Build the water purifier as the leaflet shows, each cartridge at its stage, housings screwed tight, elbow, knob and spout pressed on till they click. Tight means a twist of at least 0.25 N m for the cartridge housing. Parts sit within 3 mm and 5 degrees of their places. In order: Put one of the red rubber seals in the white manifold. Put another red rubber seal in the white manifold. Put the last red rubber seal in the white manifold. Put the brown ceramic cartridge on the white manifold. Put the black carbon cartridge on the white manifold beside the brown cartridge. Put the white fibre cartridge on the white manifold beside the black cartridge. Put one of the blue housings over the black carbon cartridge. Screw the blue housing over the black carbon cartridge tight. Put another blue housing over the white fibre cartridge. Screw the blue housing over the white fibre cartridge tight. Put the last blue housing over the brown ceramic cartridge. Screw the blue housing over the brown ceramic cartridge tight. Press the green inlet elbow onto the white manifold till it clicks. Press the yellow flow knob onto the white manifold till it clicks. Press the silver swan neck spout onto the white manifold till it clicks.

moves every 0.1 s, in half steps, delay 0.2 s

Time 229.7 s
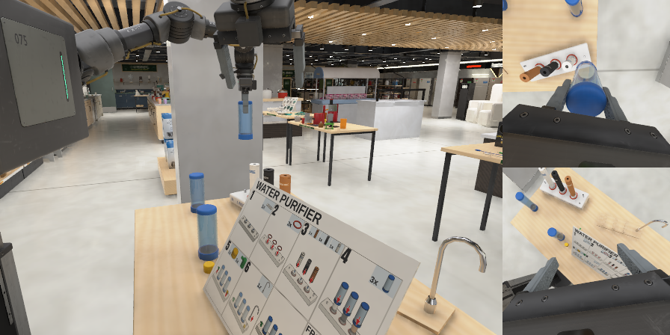C515 R506501388516586548595500469110e480463302 L494527562500600500492500600056e439450530

R496498496 L499496496 B483501458
B481501454
B485501464
B493500483
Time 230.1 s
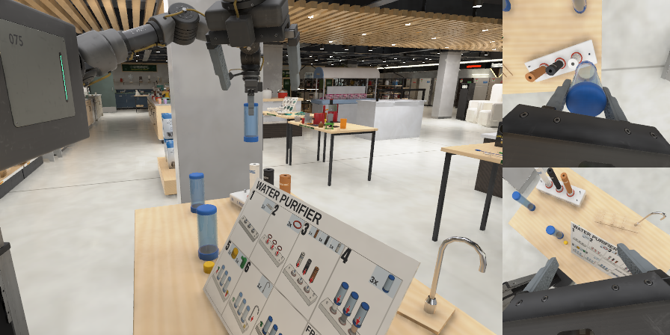C515 R502501381518587546593500463110e469463295 L502528555500600499498501600056e444451525

R506502512 L503508510
R511504519
L504508511
hold
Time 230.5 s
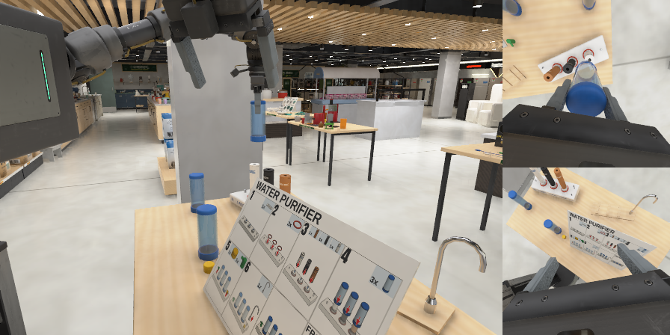C515 R495500368522586546590500457110e458464287 L507526543500600500505500600056e448450519

hold
hold
hold
hold
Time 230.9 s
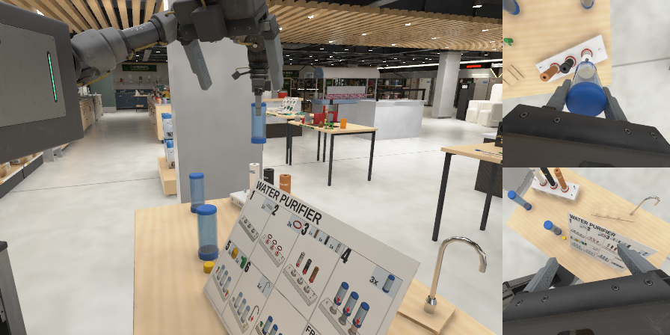C515 R496501371522586545590500457110e459463288 L507527545500600500505500600056e448450519

hold
hold
B502500505
B508500519
